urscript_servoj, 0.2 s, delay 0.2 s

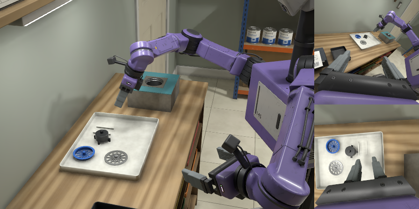R joints 111 45 84 91 50 106 30, 611 -234 131, 39 -12 -91, -31 -95 0, 33. L joints 154 4 -46 89 128 -139 121, 497 349 273, 31 -88 -37, -92 -38 13, 94. Torso joints 570. Base. Camera 749 937 793, -20 -84 -50, -97 23 0
servoj([1.9416, 0.7792, 1.4615, 1.5915, 0.8700, 1.8484, 0.5282]) # right
rq_move(166) # right
servoj([2.6860, 0.0751, -0.8031, 1.5464, 2.2355, -2.4291, 2.1086]) # left
rq_move(0) # left
set_torso([0.570])
set_base([0.000, 0.000, 0.0000])

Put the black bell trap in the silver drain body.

servoj([1.8278, 0.5819, 1.4621, 1.4387, 0.7513, 1.6283, 0.6541]) # right
servoj([2.6871, 0.0742, -0.8024, 1.5472, 2.2353, -2.4294, 2.1092]) # left
set_base([0.000, 0.000, -0.0004])
